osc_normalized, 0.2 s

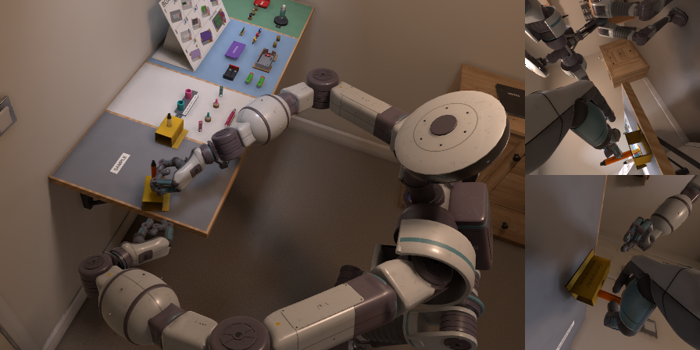R 868 84 88, 94 14 -32, -16 99 -3, 9, tips 24 37 133, 26 79 135, 9 55 93. L 778 228 71, 36 -89 -29, 92 39 -3, 7, tips 21 -39 153, 24 -78 154, 9 -54 93. Base. Camera 402 851 1222, 11 -63 -77, -93 -34 15

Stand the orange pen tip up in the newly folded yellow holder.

[0.000, 0.000, 0.056, 0.000, 0.000, 0.000, 0.85, 0.000, 0.000, 0.000, 0.000, 0.000, 0.000, 0.000, 0.000, 0.000, 0.000, 0.000, 0.000, 0.000, 0.000, 0.000, 0.88, 0.000, 0.000, 0.000, 0.000, 0.000, 0.000, 0.000, 0.000, 0.000, 0.000, 0.000, 0.000]
